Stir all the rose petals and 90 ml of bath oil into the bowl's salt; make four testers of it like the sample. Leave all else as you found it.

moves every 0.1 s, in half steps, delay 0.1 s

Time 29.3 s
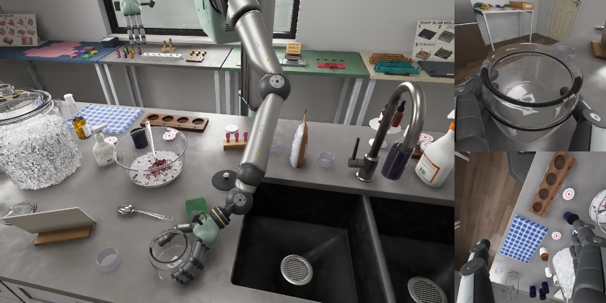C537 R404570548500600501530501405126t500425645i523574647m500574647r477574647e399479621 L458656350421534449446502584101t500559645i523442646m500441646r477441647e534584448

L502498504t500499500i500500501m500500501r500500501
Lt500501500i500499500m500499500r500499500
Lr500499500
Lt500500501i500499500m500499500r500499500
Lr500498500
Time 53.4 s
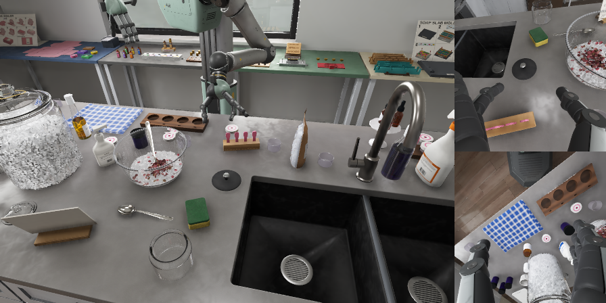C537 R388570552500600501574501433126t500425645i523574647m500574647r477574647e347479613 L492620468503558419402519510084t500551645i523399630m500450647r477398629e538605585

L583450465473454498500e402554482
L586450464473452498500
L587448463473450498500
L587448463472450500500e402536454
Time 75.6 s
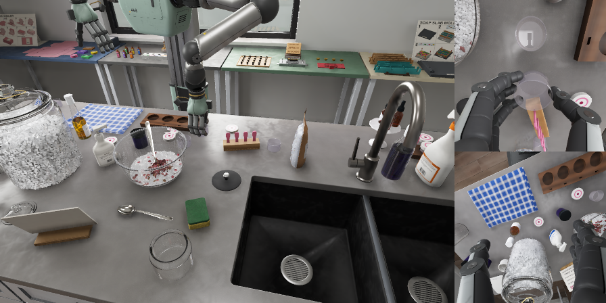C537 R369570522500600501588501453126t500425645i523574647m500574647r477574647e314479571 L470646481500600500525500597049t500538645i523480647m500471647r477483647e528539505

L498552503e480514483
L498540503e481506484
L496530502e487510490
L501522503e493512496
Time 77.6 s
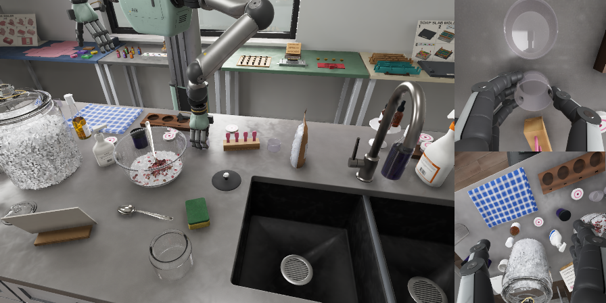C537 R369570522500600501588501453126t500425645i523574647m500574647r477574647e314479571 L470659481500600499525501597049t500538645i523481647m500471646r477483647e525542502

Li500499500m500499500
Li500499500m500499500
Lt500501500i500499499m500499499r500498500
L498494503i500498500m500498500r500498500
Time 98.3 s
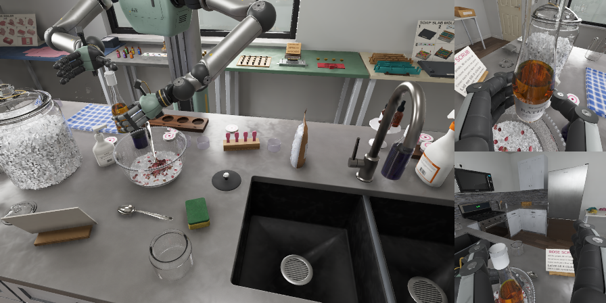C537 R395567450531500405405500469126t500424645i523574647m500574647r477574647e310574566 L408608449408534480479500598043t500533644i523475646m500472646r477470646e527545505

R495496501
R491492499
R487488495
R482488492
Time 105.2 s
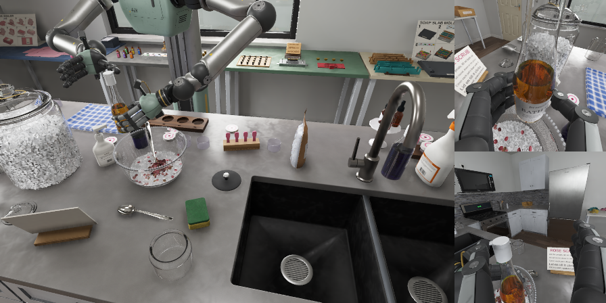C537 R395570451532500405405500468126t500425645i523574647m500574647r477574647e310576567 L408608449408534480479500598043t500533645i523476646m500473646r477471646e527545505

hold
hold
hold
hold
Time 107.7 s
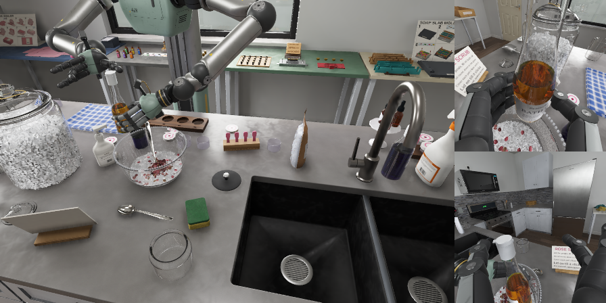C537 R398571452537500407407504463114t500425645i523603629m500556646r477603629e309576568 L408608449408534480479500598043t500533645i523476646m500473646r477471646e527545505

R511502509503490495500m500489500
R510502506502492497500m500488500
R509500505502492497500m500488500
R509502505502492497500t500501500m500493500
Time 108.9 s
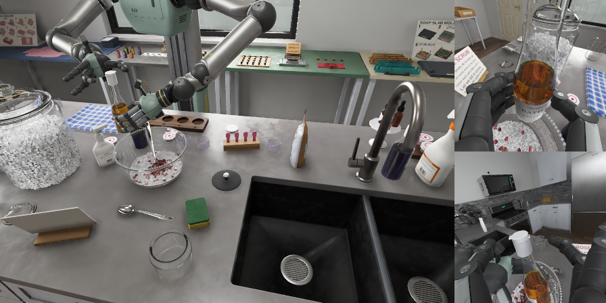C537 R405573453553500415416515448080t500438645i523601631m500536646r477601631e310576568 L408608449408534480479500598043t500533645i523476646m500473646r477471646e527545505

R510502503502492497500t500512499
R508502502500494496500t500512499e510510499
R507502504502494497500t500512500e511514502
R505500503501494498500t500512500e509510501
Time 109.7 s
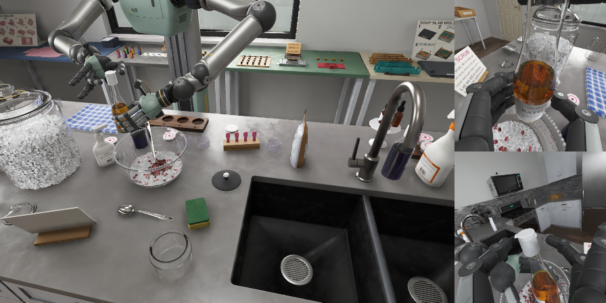C537 R408574453559500419421520442049t500461645i523600631m500528646r477600631e311578568 L408608449408534480479500598043t500533645i523476646m500473646r477471646e527545505

Rt500503500i500503497m500506501r500503497
Rt500503500m500503500
hold
Ri500502498m500499500r500502498
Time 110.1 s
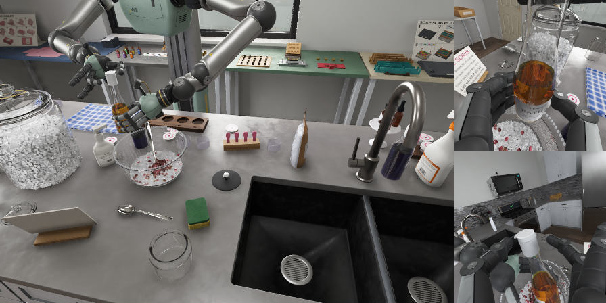C537 R408574453559500419421520442053t500463645i523600631m500534647r477600631e311578568 L408608449408534480479500598043t500533645i523476646m500473646r477471646e527545505

R500500504t500504500m500495500
Rt500505500
R500500504t500505500m500495500
Rt500505500m500495500
Rt500505500m500495500
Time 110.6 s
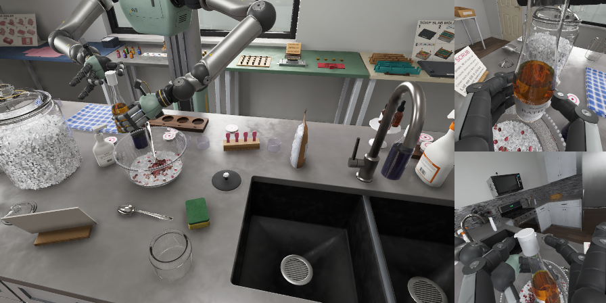C537 R408574453559500419421520442044t500467645i523600632m500529647r477600632e311578568 L408608449408534480479500598043t500533645i523476646m500473646r477471646e527545505

Rt500505500m500495500
Rt500506500m500495500
Rt500506500m500495500
Rt500506500m500495500
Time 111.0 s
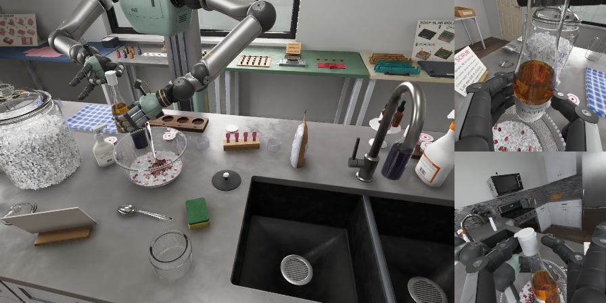C537 R408574453559500419421520442033t500473645i523600632m500523647r477600632e311578568 L408608449408534480479500598043t500533645i523476646m500473646r477471646e527545505

Rt500506500m500495500
Rt500501500m500495500
Rt500503499m500496499
Rt500509497i500501499m500487495r500501499
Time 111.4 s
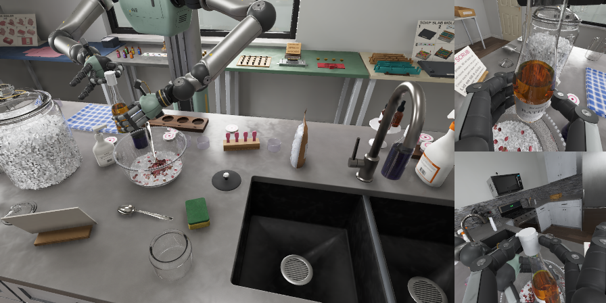C537 R408574453559500419421520442026t500476646i523600632m500520647r477600632e311578568 L408608449408534480479500598043t500533645i523476646m500473646r477471646e527545505

Rt500516494i500497502m500478490r500497502
Rt500519493i500494505m500475489r500494504
Ri500494505r500494505
Ri500496503r500496503
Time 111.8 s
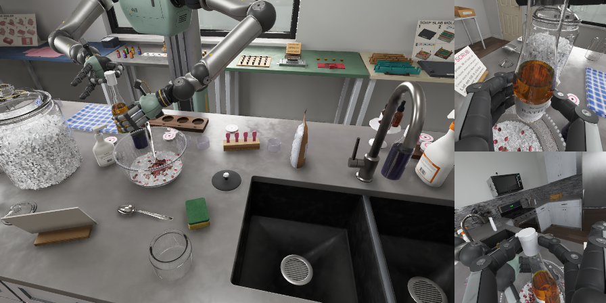C537 R408574453559500419421519442023t500478645i523594637m500518646r477592638e311578568 L408608449408534480479500598043t500533645i523476646m500473646r477471646e527545505

Ri500496502
Ri500497502r500498501
Ri500497502
Ri500495503r500499501
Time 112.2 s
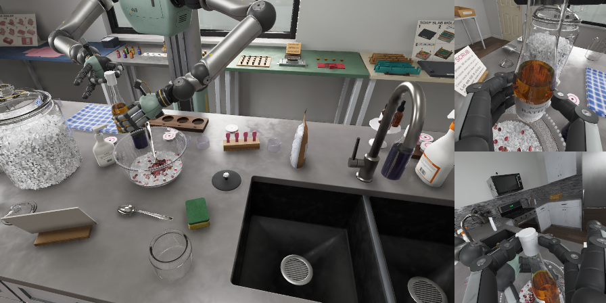C537 R408574453559500419421519442023t500478645i523590640m500518646r477589640e311578568 L408608449408534480479500598043t500533645i523476646m500473646r477471646e527545505

Ri500496502r500496502
R501496503503500495500
R501496503507500488500i500497501r500498501e512516503
R501494503509500484500i500496502m500475489r500497502
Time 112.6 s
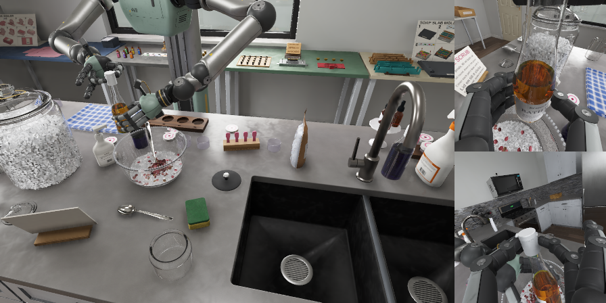C537 R408574453559500419421522442023t500478645i523585642m500518646r477585642e312578568 L408608449408534480479500598043t500533645i523476646m500473646r477471646e527545505

R500494504511500485500e516522505
R500494504511500485500i500495502
R501492503510500483500r500499500e519522504
R501492503510500483500e519522504
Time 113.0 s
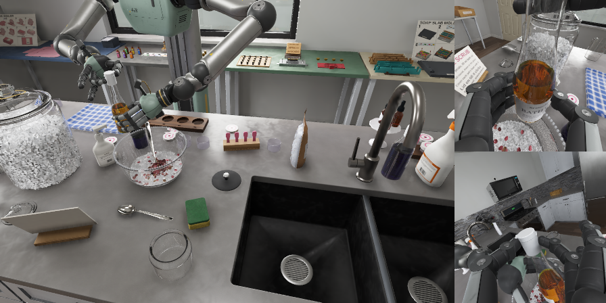C537 R408573453559500419425536445024t500478645i523579645m500519646r477583644e315584570 L409608449408534480479499598043t500533645i523476646m500473646r477471645e527545505

R501492503512500484500e519520504
R502492504510500487500i500499500r500498501
hold
hold
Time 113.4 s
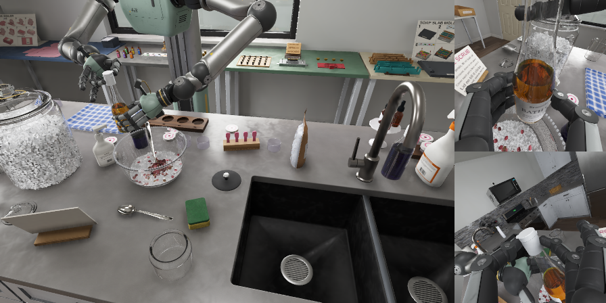C537 R407573453558501419427544448024t500479644i523577645m500521647r477581644e317586571 L409608449408535481479499598043t500533645i523475646m500473646r477471645e527545505

hold
hold
hold
Rt500515495r500499500
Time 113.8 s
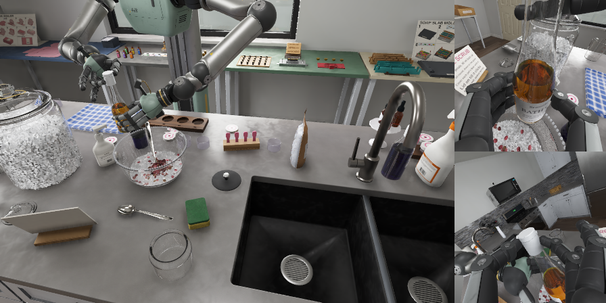C537 R407573453558501419427544448024t500479644i523577645m500521647r477581644e317586571 L409608449408535481479499598043t500533645i523475646m500473646r477471645e527545505

hold
hold
Rm500472488r500498501
hold
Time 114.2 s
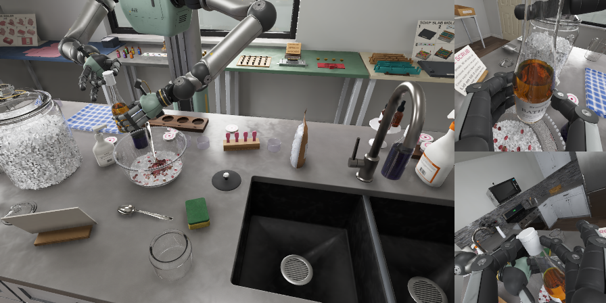C537 R407573453558501419427544448024t500479645i523577645m500521647r477579645e317586571 L409608449408535481479499598043t500533645i523475646m500473646r477471645e527545505

R503490506e508506498
Re513512501
R506488506
R506488506e516512500
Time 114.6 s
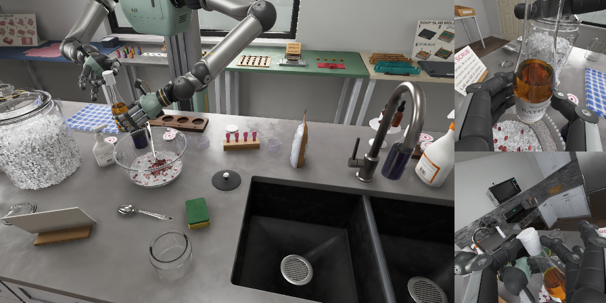C537 R407573453558501419427544448025t500479645i523577645m500522647r477578645e318588571 L409608449408534481479499598043t500533645i523476646m500473646r477471645e527545505

R505486507e518514501
R505486507e516512500
hold
Rm500470487
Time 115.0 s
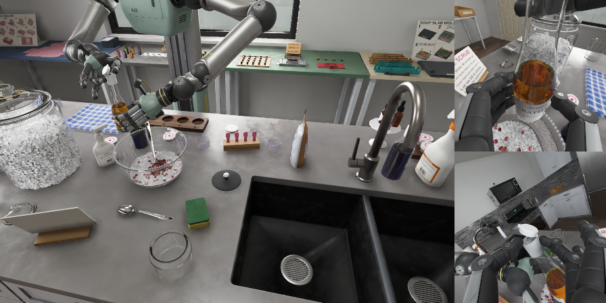C537 R408572453559500419427545448024t500480645i523577645m500521647r477578645e321590572 L408608449408534480479499598043t500533645i523476646m500473646r477471645e527545505

hold
hold
R500498504t500509496m500490496 Li500512497m500518494r500517495
Rt500510496m500489496
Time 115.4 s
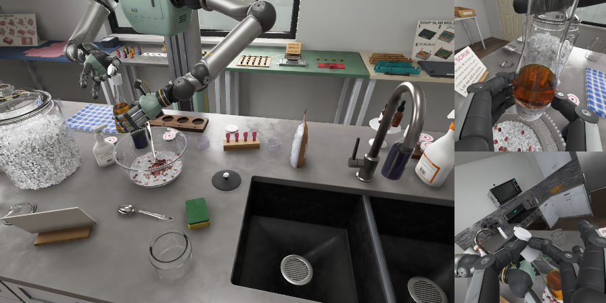C537 R408571453559500419428546448001t500486643i523577645m500505641r477578645e321590572 L408608449408534480479500598043t500533645i523478645m500473645r477471646e527545505

Rt500506498i500500501m500495499r500499500
Rt500502499m500499500
Rt500504499m500496499
Rm500496498
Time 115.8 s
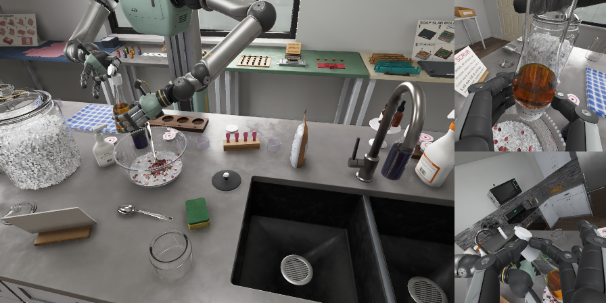C537 R408571453559500419428546448001t500487643i523578646m500505643r477576646e321590572 L408608449408534480479500598043t500533645i523478646m500473645r477471646e527545505

Rm500497499r500501500
Rt500504499m500496499
hold
hold
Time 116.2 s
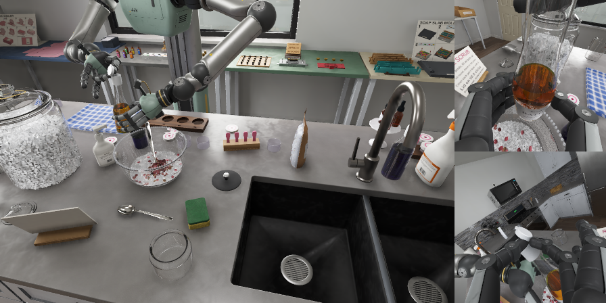C537 R408571453559500419428546448001t500487643i523577646m500506643r477578645e321590572 L408608449408534480479500598043t500533645i523478646m500473645r477471646e527545505

hold
hold
hold
R498498503497500501500t500502499m500497499e507504500
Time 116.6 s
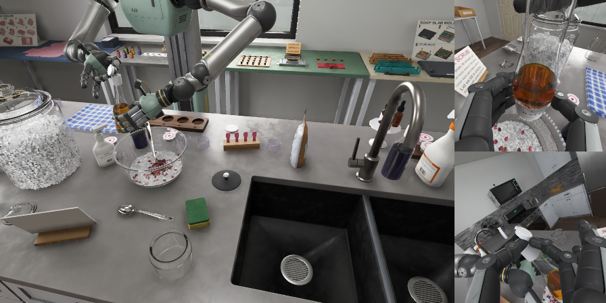C537 R408571453559500419428546448001t500487643i523577646m500506643r477578646e321590572 L408608449408534480479500598043t500533645i523478646m500473645r477471646e527545505

R498498503496500502500t500500499m500500501e512508500
R501496503497498505500t500499500m500501500e512508500
R499496502496498507500t500499500e510506499
R498496503493500508500t500499500m500502500e504500498
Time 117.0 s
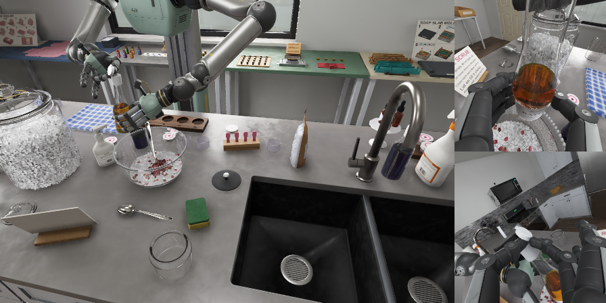C537 R408571453559500419427542446002t500486643i523577646m500506643r477578646e323592573 L408608449408534480479500598043t500533645i523478646m500473645r477471646e527545505

R498496503493500508500t500498500
R496494502493500508500t500494500i500502499m500507501r500502499
R498496503493500508500t500488501i500513493m500516502r500513493
R498496503493500508500t500486501i500514492m500523502r500517490
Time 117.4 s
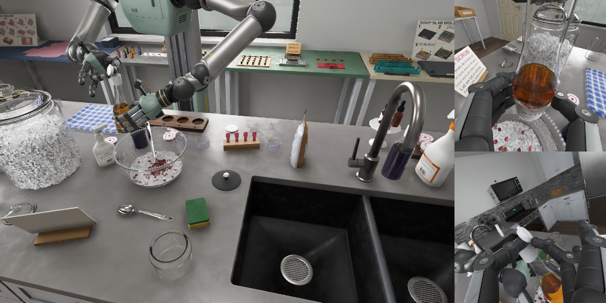C537 R408570453559500419424535444014t500481644i523580644m500513644r477581644e322591572 L408608449408534480479500598043t500533645i523479646m500473645r477471646e527545505

R499498502495500509500t500486501i500514492m500518502r500517489
R497498501495500509500t500487501i500513491m500514501r500513491
R496496502494500506500t500487501i500511492m500511501r500509493
R498496503495500504500i500506495r500506495
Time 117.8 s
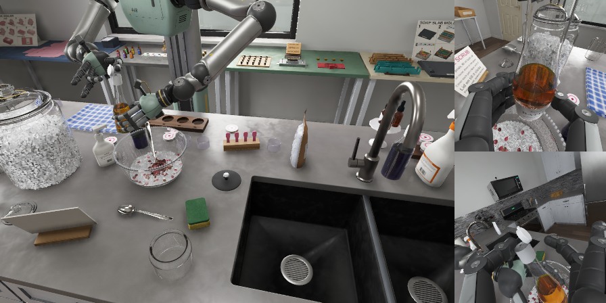C537 R408570452559500419423529443046t500467645i523597634m500531646r477598633e322591572 L408608449408534480479500598043t500533645i523479646m500473645r477471646e527545505

R498496503498500503500t500495500i500504496
Ri500503497r500503497
hold
hold
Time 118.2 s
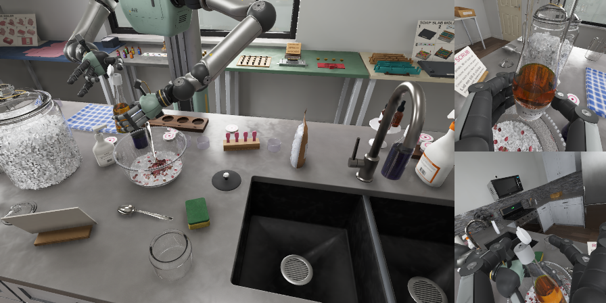C537 R407570452559500419422526443059t500461645i523602630m500537647r477600631e321590572 L408608449408534480479500598043t500533645i523479646m500473645r477471646e527545505

Rr500504497
hold
R496496502r500502498
R490492501
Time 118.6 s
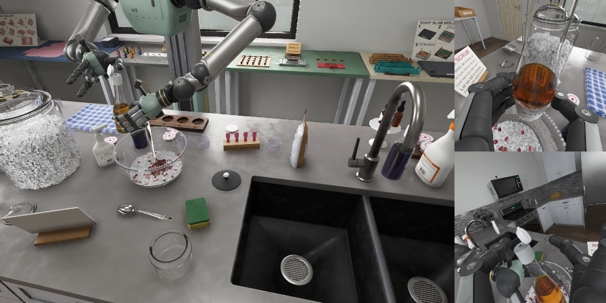C537 R407570452559500419422526443059t500461645i523602629m500537647r477603629e321590572 L408608449408534480479500598043t500533645i523479646m500473645r477471646e527545505

R484488495
R478488490
R475492488
R475494488
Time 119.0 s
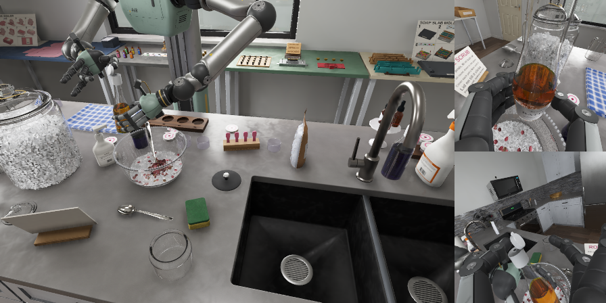C537 R403568450559500419422526443059t500461645i523603629m500537647r477602629e320588571 L408608449408534480479500598043t500533645i523478646m500473645r477471646e527545505

R478496490
R488496500
R494494518
R489490542e477502524
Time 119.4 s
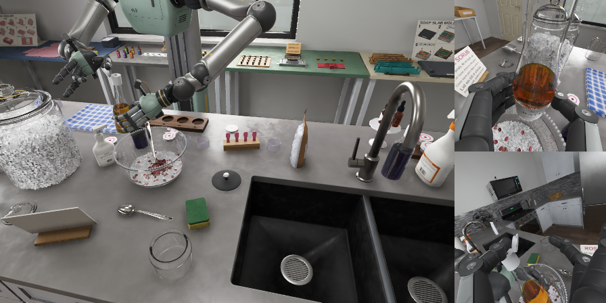C537 R400568449559500419422526443059t500461645i523603629m500537647r477602629e318588571 L408608449408534480479500598043t500533645i523479646m500473645r477471646e527545505

R480488562e466504538
R469490570e460506548
R465492563e463504548
R474494545
